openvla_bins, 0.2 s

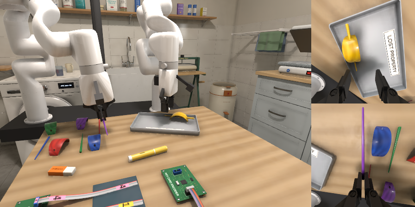R -195 37 623, 9 94 34, -92 21 -32, 6. L 50 5 720, 0 95 32, -42 29 -86, 54. Camera 309, 0 -95 -32

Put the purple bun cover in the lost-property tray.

91 129 121 139 132 106 0 91 130 124 127 153 137 155
